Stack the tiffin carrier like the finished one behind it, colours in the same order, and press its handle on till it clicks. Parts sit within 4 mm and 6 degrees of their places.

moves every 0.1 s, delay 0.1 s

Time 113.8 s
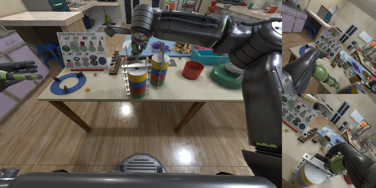C550 R495562366498598521490479597021t515529625i523565625m507565625r490540565l478540559e571525307 L407551319566532568573495432096t515512623i521394624m504394625r487393622l472396602e386605239

hold
Rt500506500i501495500m500495500
hold
Rt500506500i500495500m500495500
Rt500506500i500495500m500495500
Rt500505500i500495500m500495500
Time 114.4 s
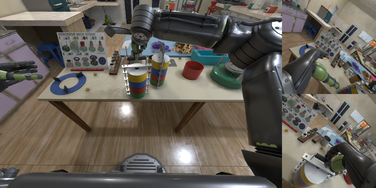C550 R495563366498598521490479597011t515535625i524560625m507560625r490540566l479540559e571525307 L407551319566532568573496432096t515512623i521394624m504394625r487393622l472396602e386605239

R501501499t500501500i500495500m500499500
R501504499t501508497i499497499m499496498
R501507499t501509496r500501499l500500499
R501509499499499500500t501509497r500501498l500500498
R501510499i499497498
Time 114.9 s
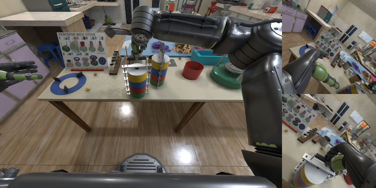C550 R495563367498598522490478597007t515537624i524558626m506559625r490540565l479540559e571525308 L407551319566532568573496432096t515512623i521394624m504394625r487393622l472396602e386605240

R501512499t501507498m500495498r500500498
R501513500
R501513500
R501514500
hold
R501515500
hold
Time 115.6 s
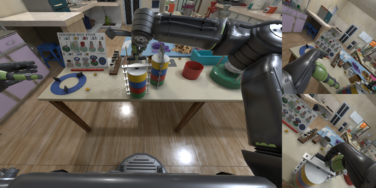C550 R495563367498597522490477597008t515537624i524560625m506560625r490540563l479540557e572526308 L407551319566532568573496432096t515512623i521394624m504394625r487393622l472396602e386605240

R501516500
hold
hold
hold
hold
hold
R501516501
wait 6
R501502501t501505499i500497500m500496499l500500499
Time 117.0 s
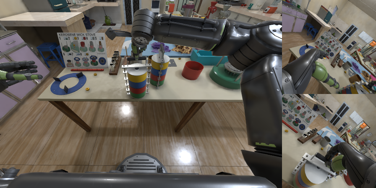C550 R495564367498597523490477597008t515537624i524560625m506560625r490540563l479540557e572526309 L407551319566532568573496432096t515512623i521394624m504394625r487393622l472396602e386605240

Rt500501500i500499500m500499500l500500499
R501501501t500499500i500501500m500501500l500500501
R501498499t500497500i500504500m500505500l500500501
R501497499t500494500i500507500m500507500
Rt500489500i500508500m500507500r500500502l500500501
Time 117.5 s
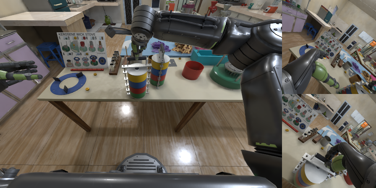C550 R495563366498598520489480597012t515535624i524562625m506562625r490540563l478540557e572526308 L407551319566532568573496432096t515512623i521394624m504394625r487393622l472396602e386605240

Rt500492500i500505500
R501498499r500500502
Rr500500502l501500501
hold
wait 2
R501505499t501505500i500495500m500495500
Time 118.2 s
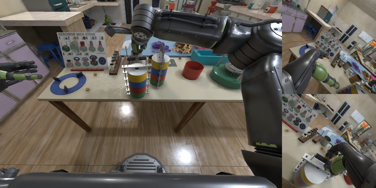C550 R495562366498598520489480597027t514526624i524568625m506568625r490540566l479540559e571526308 L407551319566532568573496432096t515512623i521394624m504394625r487393622l472396602e386605239

R501509499
R502507500500501500500m500495500
R502502499t500504500i500495500m500495500
Rt500503500i500501500m500499500
Rt500504500i500501500
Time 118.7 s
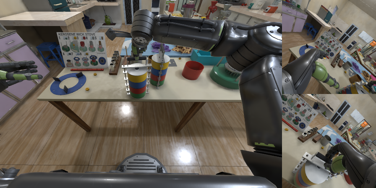C550 R495565367498598520490480597017t515531624i524563625m506563626r490540566l479540559e572527308 L407551319566532568573496432096t515512623i521394624m504394625r487393622l472396602e386605239

Rt500501500i500498500m500498499
R501499499t500506498i499493499m500494498r500500499
Rt501512496i498489497m500490496r500500497l500500497
R501498499t502517494i498489496m499489495
Rm499490496r500500497
Rt502517494i499490497r500500497l501500498
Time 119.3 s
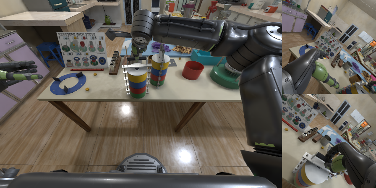C550 R495565367498598520490480597013t515533624i523561625m506561625r490540563l479540557e572527308 L407551318566532568573495432096t515512623i521394624m504394625r487393622l472396602e386605239

Rr500500497l501501498
Rr500500497l501501498
Rr500500497l500500498
hold
Rr500501497l500500498
hold
Rt501513496i499492498m500493497
Rt500504499i500497499m500497499r500499501l500500501
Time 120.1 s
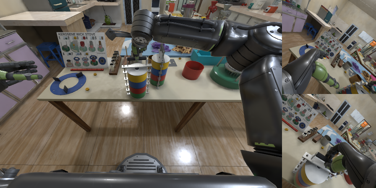C550 R495565367498598520490480597013t515534624i524561626m506561625r491541557l479540552e572527308 L407551318566532568573496432096t515512623i521394624m504394625r487393622l472396602e386605239

Rt500499500i500501500m500501500
Rt500497500i500503500m500503500
Rt500495500i500505500m500505500
Rt500483500i500517499m500517499r500500503l500499502
Rt500479500i499521499m500521499r500500504l500499504
Rm500516500r500499504
Ri499508500r500500502l500500503
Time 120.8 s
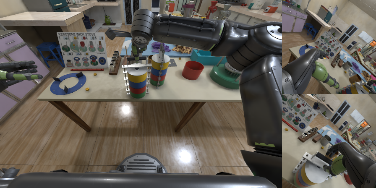C550 R495565367498598520490480597044t515519625i524577625m506577625r491540561l478539555e572527308 L407551319566532568573496432096t515512623i521394624m504394625r487393622l472396602e386605239

Rr500500502
Rl500500502
Ri500499500r500500502
hold
Rr499500502l501500501
R501497499r499501501
R501486498
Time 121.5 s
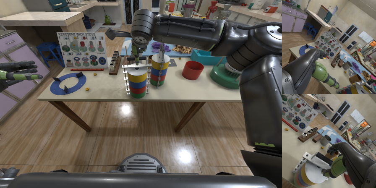C550 R495565367498598520490480597060t515509624i523584625m507584626r490539565l478539559e572527308 L407551319566532568573496432096t515512623i521394624m504394625r487393622l472396602e386605239

R501474496501500500500
R502468486503500501500e503482492
R503466476505500501500
R505466468507500501500
R505468467507500501500
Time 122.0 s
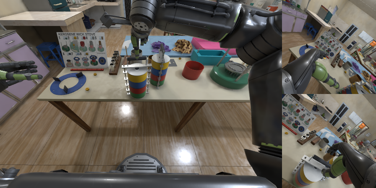C550 R495552361498597524490476597060t515509624i523584625m507584626r490540566l479539560e573520305 L407551318566532568573496432096t515512623i521394624m504394625r487393622l472396602e386605239

R504473471506500501500
R503480478505500500500
R502489488
R501495496
R501499499
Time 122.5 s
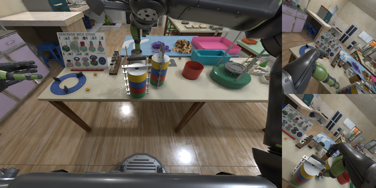C550 R497540349497594534491465593060t515509624i523584625m507584626r490540566l479539560e577513300 L407551319566532568573496432096t515512623i521394624m504394625r487393622l472396602e386605240

hold
hold
hold
hold
hold
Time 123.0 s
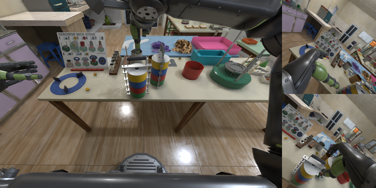C550 R497540349497594534491466594060t515509624i523584625m507584626r490540566l479539560e577513300 L407551319566532568573496432096t515512623i521394624m504394625r487393622l472396602e386605240

hold
hold
hold
hold
hold
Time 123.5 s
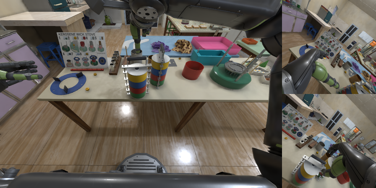C550 R497540349497594534491466594060t515509624i523584625m507584626r490540566l479539560e577513300 L407551319566532568573496432096t515512623i521394624m504394625r487393622l472396602e386605239

done
